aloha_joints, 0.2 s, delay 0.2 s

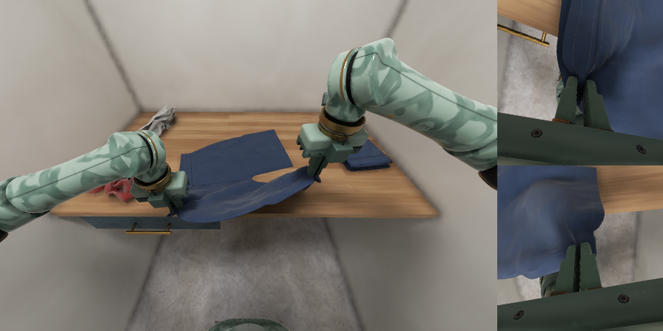R joints 93 39 -67 119 142 -137 122, 437 -156 1026, 8 1 -100, 12 -99 0, 4. L joints 70 49 -63 127 118 -129 125, 413 201 908, 8 1 -100, 12 -99 0, 10. Torso joints 278. Base. Head 0 46. Camera 171 0 1314, 70 0 -72, 0 -100 0
[1.214, 0.850, -1.106, 2.219, 2.055, -2.253, 2.175, 0.09, 1.628, 0.689, -1.168, 2.074, 2.472, -2.392, 2.137, 0.03, 0.278, 0.000, 0.000, 0.000, -0.001, 0.799]

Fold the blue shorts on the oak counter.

[1.236, 0.844, -1.108, 2.200, 2.075, -2.259, 2.168, 0.06, 1.701, 0.634, -1.200, 1.903, 2.474, -2.388, 2.008, 0.02, 0.280, 0.000, 0.000, 0.000, -0.001, 0.801]
